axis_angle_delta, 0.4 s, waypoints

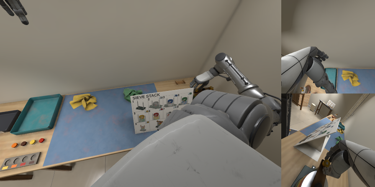R 191 -711 184, 0 0 -100, 57 82 0, 24, tips 15 30 134, 24 69 135, 6 70 135, -12 67 132. L 693 -62 669, 0 0 -100, -100 0 0, 104, tips 9 10 133, 25 -112 135, 6 -113 135, -11 -113 131. Base. Head -43 52. Camera 110 -57 782, 45 -42 -79, -69 -73 0

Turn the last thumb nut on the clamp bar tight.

right position: -0.1 0.1 0.0; rotation: 0.00 0.00 -1.00 42.8; gripper: 0.6; thumb: 0.1 1.7 -0.4; index: 0.0 -0.8 -0.3; middle: 0.0 -0.4 0.0; ring: 0.0 0.0 0.0
left position: -0.1 0.1 0.1; rotation: -0.87 -0.48 -0.11 0.1
base: 0.0 0.0 0.0
